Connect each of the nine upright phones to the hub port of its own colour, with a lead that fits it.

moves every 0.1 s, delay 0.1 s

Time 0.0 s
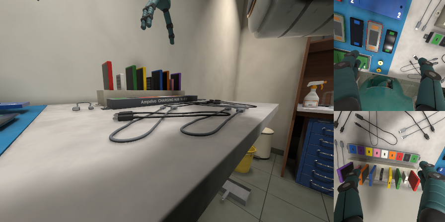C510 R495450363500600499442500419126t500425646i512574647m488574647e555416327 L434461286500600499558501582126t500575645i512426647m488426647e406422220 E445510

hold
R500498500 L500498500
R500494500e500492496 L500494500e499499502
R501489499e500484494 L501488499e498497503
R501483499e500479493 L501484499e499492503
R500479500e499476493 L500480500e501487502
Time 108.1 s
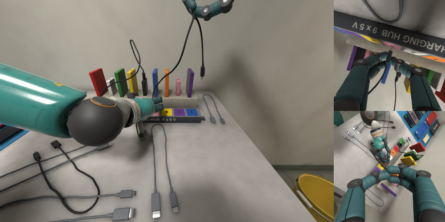C533 R513492327443582500437457565000t500494630i512503630m488504631e598465277 L488551334524539589405526514000t500508644i512490646m488490646e407494276 E500533

L500505500
L499505500t500475485i500521489m500522489
Lt500472482i500524487m500524487
Lt500469479i500527485m500527485
Lt500468477i500528484m500528484
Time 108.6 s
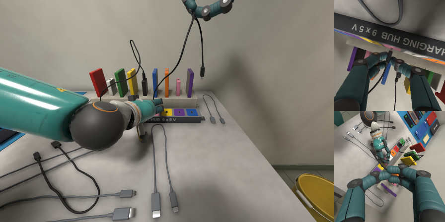C533 R513492327443582500437457565000t500494630i512503630m488504631e598466277 L488552334524538589405526514000t500507644i512491646m488490646e408495275 E500533

hold
hold
hold
L499507500
L499511500
L498514499
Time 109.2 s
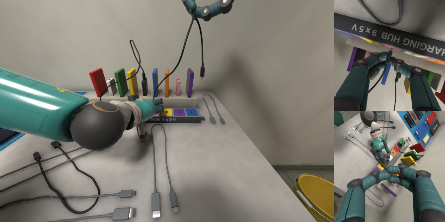C533 R513492327443582500437457565000t500494630i512503630m488504631e598466277 L488552334524537590405526515000t500507643i512490646m488490646e408495275 E500533

L497515499
L497515499
hold
L499506499
L499501499
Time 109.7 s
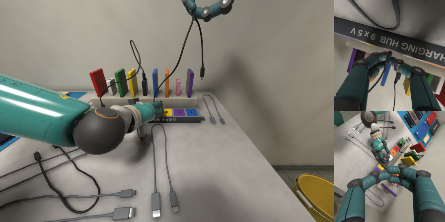C533 R513492327443582500437457565000t500494630i512503630m488504631e598466277 L488553334524536590405527515000t500506643i512490646m488489646e408497275 E500533

hold
L499501499
hold
hold
hold
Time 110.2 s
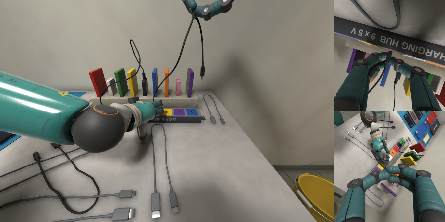C533 R513492327443582500437457565000t500494630i512503630m488504631e598465277 L488553334524538589405526514000t500507643i512490646m488490646e408496275 E500533

Lt500470479m500528485
Lt500478487i500520490m500520490
Lt500497497i500504497m500505497
Lt500510502i500493500m500494500
Lt500512502i500492500m500493500
Lt500513503i500492501m500492501
Lt500506501i500496501
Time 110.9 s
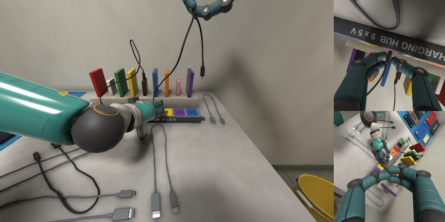C533 R513492327443582500437457565000t500494630i512503630m488504631e598465277 L488553334524538589405526514012t500514645i512485646m488485646e408496275 E500533

Lt500501500i500499500m500498500
Lm500501500
hold
L500499500
L499496494
L497491486e494494500
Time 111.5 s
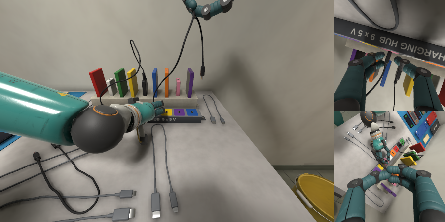C533 R513492327443582500437457565000t500494630i512503630m488504631e598465277 L488553334524538589404526514021t500520645i512482646m488482647e407496275 E500533

L498482475e492491500
L501473468499500499500e493489501
L509465469497498499500e501487505
L518460474494497498500e513486511
L527456482490494497500e525483516
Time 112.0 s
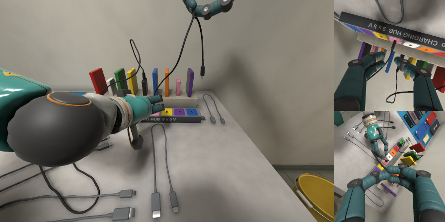C533 R513491327443582500437457565000t500494630i512503630m488504631e598465277 L488542321523540589405527513021t500519645i512482646m488482647e405491276 E500533

L532456487487492497500e535482519
L535454490485491496500e542479518
L535456492484490496500
L531457497484490497500
L526460501486490497500
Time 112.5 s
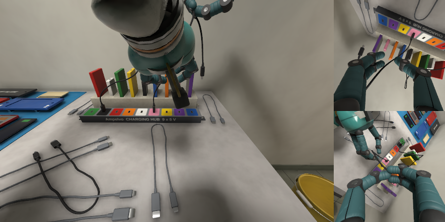C533 R513492327443582500437457565000t500494630i512503630m488504631e598465277 L506516313513561578406533490021t500519645i512482646m488482647e427479286 E500533

L517469504489492498500
L509479504493495499500
R499500500 L503490503497498499500
hold
L500500501
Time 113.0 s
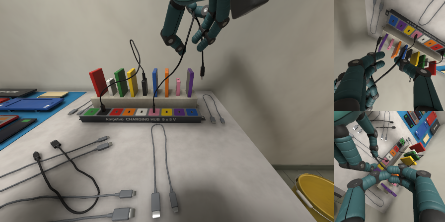C533 R513492327443582500437457565000t500494630i512503630m488504631e598465277 L512504315507571570409533475021t500519645i512482646m488482647e435474287 E500533

hold
hold
hold
hold
L503503500t500505500i500494500m500494500
L508507500501499499500
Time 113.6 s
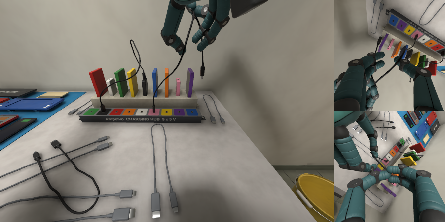C533 R513492327443582500437457565000t500494630i512503630m488504631e598465277 L512504315507571570409533475021t500520645i512482646m488482647e435474287 E500533

L514513502501498498500
L518518504502497497500t500502500
L518521511502496496500
L516521517503496495500
L511517522503497495500
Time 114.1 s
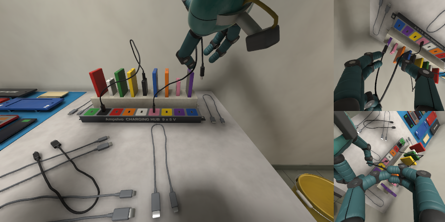C533 R513492327443582500437457565000t500494630i512503630m488504631e598465277 L520512318507569573412538472031t500524645i512476646m488476647e442478287 E500533

L507513523503498496500
L503508519502498497500t500501500e500502500
L501504513501499498500
L500501507
hold
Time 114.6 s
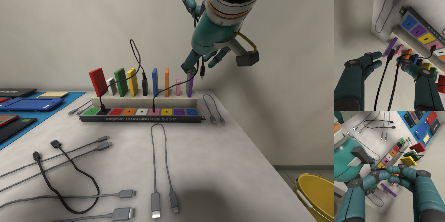C533 R513492327443582500437457565000t500494630i512503630m488504631e598465277 L523517328508565575416544470032t500525645i512476646m488476647e444481286 E500533

hold
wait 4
L500499498t500495500i500505500m500505500
L501498497
L501498498t500495500m500505500
Lt500495500i500505500m500505500
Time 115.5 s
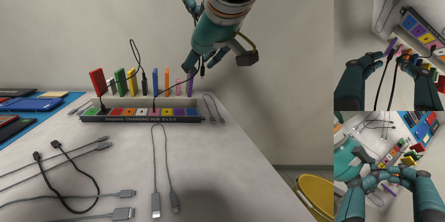C533 R513492327443582500437457565000t500494630i512503630m488504631e598465277 L523516327508565575416545470026t500522645i512479646m488479647e444481286 E500533

Lt500495500m500505500
Lt500495500i500505500m500505500
Lt500495500i500505500m500505500
Lt500495500i500505500m500505500
Lt500495500i500505500m500505500
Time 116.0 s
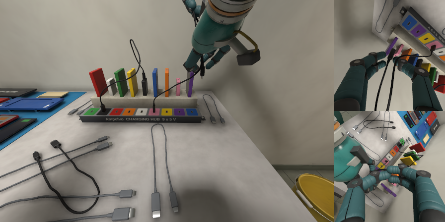C533 R513492327443582500437457565000t500494630i512503630m488504631e598465277 L523516327508565575416545470013t500515646i512486646m488486647e444481286 E500533

Lt500495500i500505500m500506500
Lt500494500i500505500m500506500
Lt500499500i500500499m500506500
Lt500500499i500500499m500506499
Lt500498498i500502499m500503499
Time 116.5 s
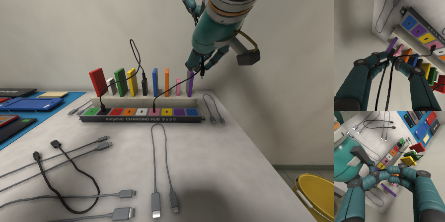C533 R513492327443582500437457565000t500494630i512503630m488504631e598465277 L523516327508565575416545470002t500511647i512489647m488494647e444481286 E500533

Lt500485493i500511496m500508495
Lt500473486i500520491m500516491
Lt500467479i500527486m500521487
L500500499t500470480
Lm500517489
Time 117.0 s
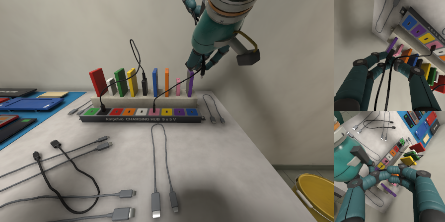C533 R513492327443582500437457565000t500494630i512503630m488504631e598465277 L523516327508565575416545470000t500506644i512489647m488502643e444481286 E500533

L500500500
Ri500495497 Lm500516490
Rt500503496i500499498m500498497
Rt500495499i500507500m500506499
Rt500490500i500512501m500511500
Rt500488502i500512502m500512501
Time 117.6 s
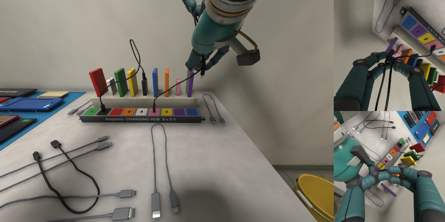C533 R513492327443582500437457565000t500492629i512506629m488506630e598465277 L523516327508565575416545470000t500506644i512489647m488503643e444481286 E500533

Rt500493501i500508501
Rt500497500
Rm500501500
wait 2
R501499500
R507494500
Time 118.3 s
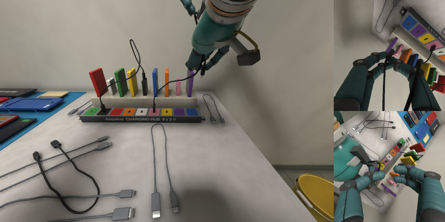C533 R513492327443582500437457565016t500483630i512516631m488516631e598465277 L523516327508565575416545470000t500506644i512489647m488503643e444481286 E500533

R515487500501499500500 L499500500
R526480498504495499500e513487491 L496498500500498500500
R535475496508488497500e516483489 L491496501499496500500
R542476493513479494500 L485493504498493499500
R545484491517472491500 L480492509497490499500
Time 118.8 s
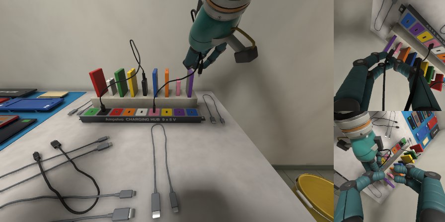C533 R525482326446584501429453552016t500483630i512516631m488516631e603460274 L520515327505566575417544466000t500506644i512489647m488503643e443481286 E500533

R546487490519467490500 L480490517497487499500
R547491489518464490500 L482491525497486499500
R547494488517462489500 L488495532497485500500
R547495487516462489500 L494498537497485500500
R545495487514463490500e516492483 L499502539498486500500
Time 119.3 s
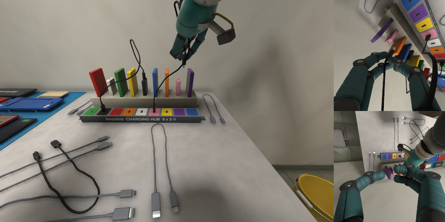C533 R551477320462592500409462483016t500483630i512516631m488516631e612457266 L511511340488570570429543444000t500506644i512489647m488503643e444479287 E500533

R542495489512466491500e516486480 L500506539499487500500
R531496491509473493500e512487484 L500512534500490500500
R520498494505482495500e507493490 L500519528500494500500
R509500498502491497500 L500524520500497500500
R503499500 L500523513
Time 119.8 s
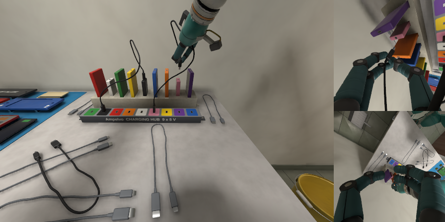C533 R568475315473596500425479437016t500483630i512516631m488516631e619452258 L511518358475572565441541431000t500506644i512489647m488503643e459477285 E500533

L500520506
L500513502
L500506500
hold
hold
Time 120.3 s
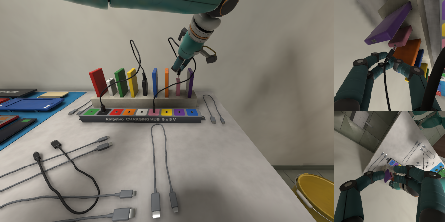C533 R569475315474597500425480437016t500483630i512516631m488516631e619452258 L511525360475572565441542431000t500506644i512489647m488503643e462481283 E500533

L500500500
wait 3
L498502501501500497500
L497504503501500494500
L497505502501500495500
R500500500 L499506501
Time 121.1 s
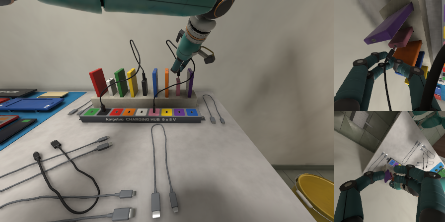C533 R568475315474596500425480437016t500483630i512516631m488516631e619452258 L510526361479572566443545432000t500506644i512489647m488503643e459482284 E500533

L500507500
L500506499
L499504499
hold
hold
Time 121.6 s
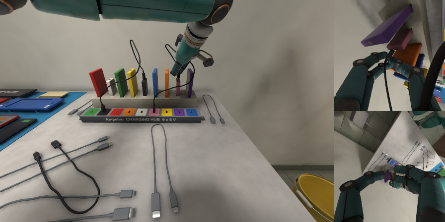C533 R569475315474596500425480437016t500483630i512516631m488516631e619452258 L510528361479572566443546432000t500505644i512489647m488503643e458484283 E500533

hold
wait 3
L499505499500500499500t500469478i500530483m500518488
L498508499t500469477i500531483m500519487
L497511499500500499500t500469477
L497512498500500499500
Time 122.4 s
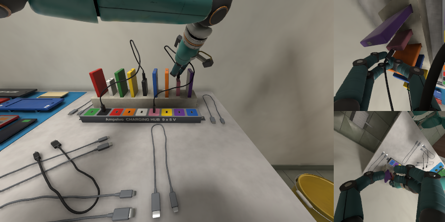C533 R569475315474596500425480437016t500483630i512516631m488516631e619452258 L510529361480572567444548432000t500505643i512488647m488503643e457485284 E500533

L498513498
L497513499500499500500
L497512499
L498510499t500473480i500534482
L500504501498500501500e501497502
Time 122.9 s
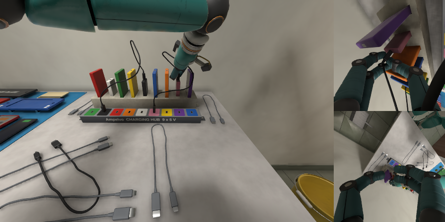C533 R569476315474596500425480437016t500483630i512516631m488516631e619452258 L510532360482571568445550433000t500501641i512485648m488504642e455487284 E500533

L501498501e504493502
L501498501
L500498501
hold
hold
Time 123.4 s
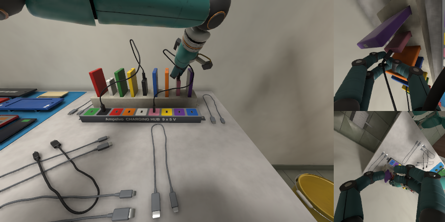C533 R569475315474596500425480437016t500483630i512516631m488516631e619452258 L510531360481572567444549433000t500501641i512486648m488504642e456485284 E500533

hold
hold
hold
Lt500477484i500531484m500514491
Lt500495495i500515492m500497499
Lt500520503i500493498m500477504
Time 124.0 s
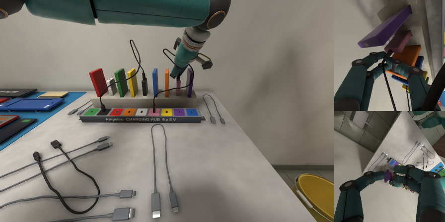C533 R569475315474596500425480437016t500483630i512516631m488516631e619452257 L510530360481572567444549433000t500502642i512486648m488504642e456485284 E500533

L500501500t500529504i500483499m500471505
Lt500528504i500481500m500472505
Li500487501m500480502
Lt500506500i500496500m500490500
Lm500495500
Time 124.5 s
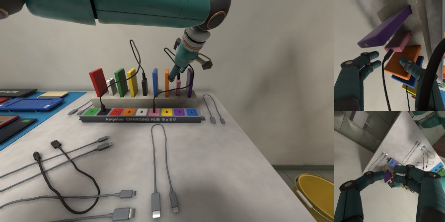C533 R569475315474596500425480437016t500483630i512516631m488516631e619452258 L510530360481572567444549433044t500532645i512469647m488472647e456485284 E500533

hold
hold
L501497497
L502490492
L503481483
L504472471499501501500
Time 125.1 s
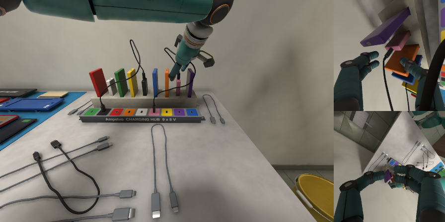C533 R569475315474596500425480437016t500483630i512516631m488516631e619452258 L511528358481572567444549433046t500532645i512469647m488469646e456484284 E500533

L503468461499505502500
L498470454499512506500
L491477451499521510500e464489505
L485483451499530515500e456486504
L478487454500536518500e450484500
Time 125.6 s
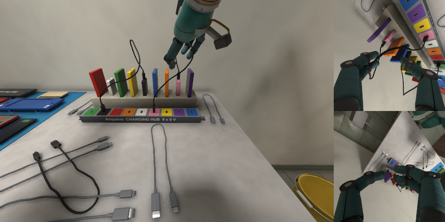C533 R569475315474596500425480437016t500483630i512516631m488516631e619452258 L509513335490571570425541448046t500532645i512469647m488469646e443479286 E500533

L471488459502538520500e444481496
L465487467504537520500e439477490
L460488476506535520500
L462489485506530518500
L470493492505522513500
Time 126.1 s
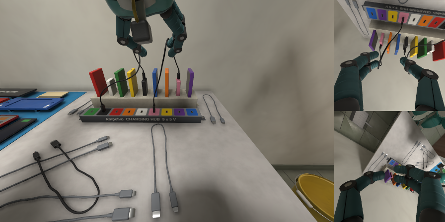C533 R569475315474596500425480437016t500483630i512516631m488516631e619452258 L492506318514566574401510510046t500532645i512469647m488469646e413469283 E500533

L482496497503513508500
L493498499501506503500
hold
hold
hold
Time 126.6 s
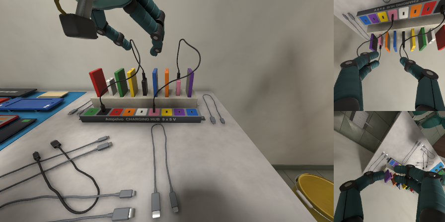C533 R569475315474596500425480437016t500483630i512516631m488516631e619452258 L486504316521564574404500527046t500532645i512469647m488469646e399464276 E500533

hold
hold
hold
hold
hold
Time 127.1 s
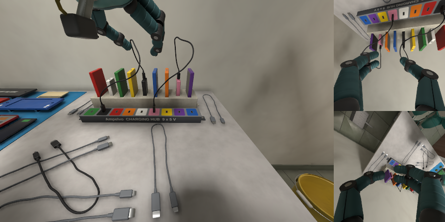C533 R569475315474596500425480437016t500483630i512516631m488516631e619452258 L486504316520565574404500527046t500532645i512469647m488469646e399464276 E500533

hold
hold
hold
L495500493494497501500
L489500485487493501500
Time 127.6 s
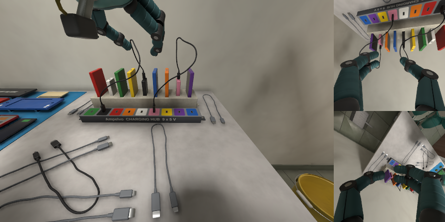C533 R569475315474596500425480437016t500483630i512516631m488516631e619452258 L486505316520565573404500526046t500532645i512469647m488469646e399464276 E500533

L482499475479487502500
L477500468474484503500
L480499471477486503500
L485500480483489503500
L492500490491494502500
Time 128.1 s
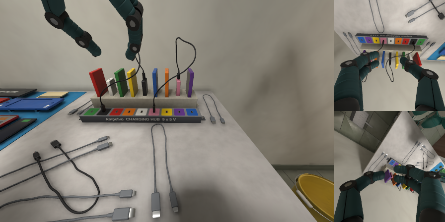C533 R569475315474596500425480437016t500483630i512516631m488516631e619452258 L475505302502588547400501503046t500532645i512469647m488469646e399458276 E500533

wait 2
L500500500
B501500500
B510500499
L500500501499500500500 B524499498
B537498497
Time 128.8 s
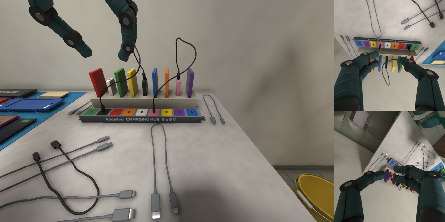C533 R569475315474596501425480437016t500483630i512516631m488516631e619452259 L474505300500590543400500500046t500532645i512469647m488469646e399458277 E500533

B540498497
L501502503 B532498498
L500499497 B516499499
hold
hold
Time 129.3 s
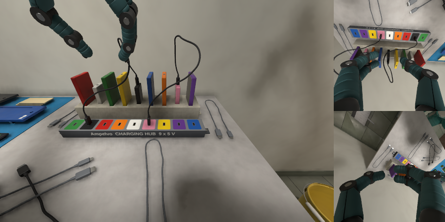C534 R569475315474596499425479437016t500483630i512516631m488516631e619451256 L474505300500591541400500500046t500532645i512469647m488469646e400457275 E500533

hold
hold
hold
hold
hold
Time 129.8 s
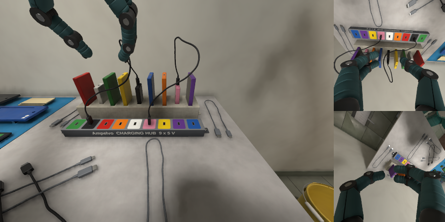C533 R569475315474596500425480437016t500483630i512516631m488516631e619452257 L474505300500591542400500500046t500532645i512469647m488469646e399457276 E500533

hold
hold
R499504503498506500500t500504500i500496500m500496500 Lt500497500i500503500m500503500
R497507505496513499500t500506500i500494500m500495500 L499500501t500495500i500505500m500505500
R494514509494524498500t500501499i500499499m500499499 Li500505500
